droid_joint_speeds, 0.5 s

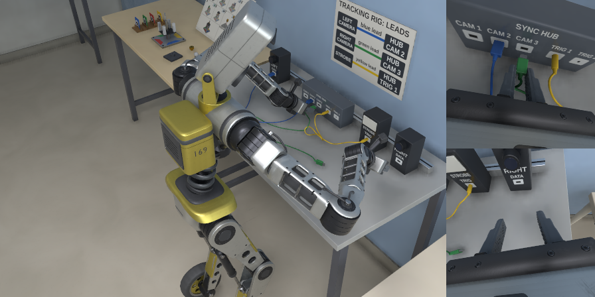R joints 35 76 -49 122 -137 46 43, 488 -297 128, 72 16 -67, 21 -98 0, 54. L joints 88 36 -124 97 -163 51 107, 586 182 47, 79 1 -62, 1 -100 0, 17. Torso joints 428. Base. Camera -531 -1094 1226, 37 68 -64, 86 -51 -6

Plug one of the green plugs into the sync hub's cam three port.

[0.00, 0.00, 0.00, 0.00, 0.00, 0.00, 0.00, 0.51, 0.00, -0.02, 0.01, -0.04, 0.02, -0.03, -0.02, 0.93, 0.000, 0.000, 0.000, 0.000]
